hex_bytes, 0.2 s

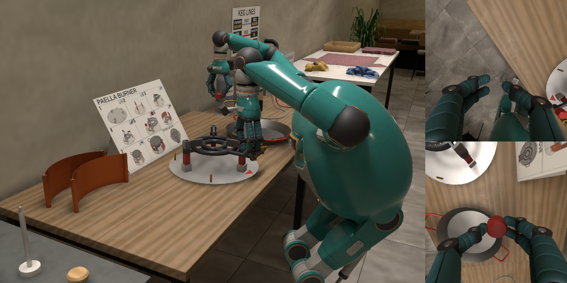R 34 436 1794, -2 100 0, -84 -1 55, 26, tips 0 -22 145, 12 20 146, -12 21 146. L 98 411 1065, 2 100 -4, -39 4 92, 20, tips 0 19 146, 12 -18 147, -12 -19 146. Base. Camera 650, 0 34 94, 100 -1 0

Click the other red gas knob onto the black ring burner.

95D5F18067FD7EA7EEE9A800800800800800800800800800800800800800800800D68800800800800800800800800800800800800
